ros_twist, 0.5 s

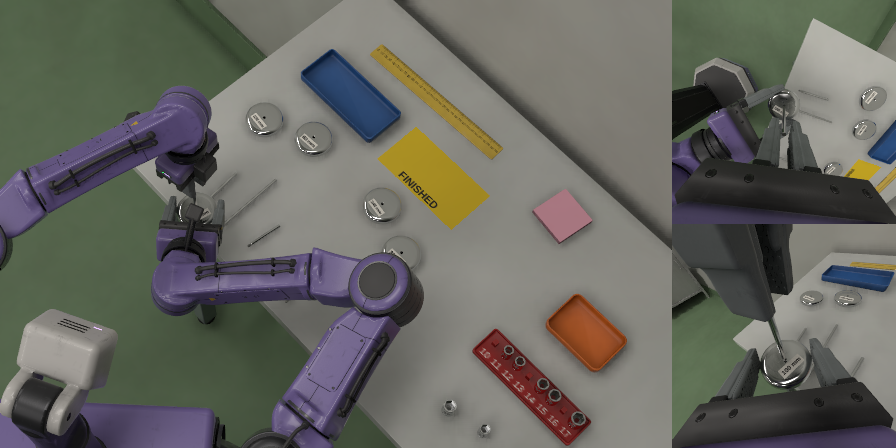R 529 -89 938, 87 -2 -50, -3 -100 0, 70. L 530 -90 1034, 0 0 -100, 84 -55 0, 16. Camera -253 -291 2643, 41 -2 -91, 4 -100 4

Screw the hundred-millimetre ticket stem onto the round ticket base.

right_twist: {linear: {x: 0.000, y: 0.000, z: 0.000}, angular: {x: 0.00, y: 0.00, z: 0.00}}
right_gripper: {position: 0.060}
left_twist: {linear: {x: -0.001, y: 0.001, z: -0.001}, angular: {x: 0.00, y: 0.00, z: 2.09}}
left_gripper: {position: 0.016}
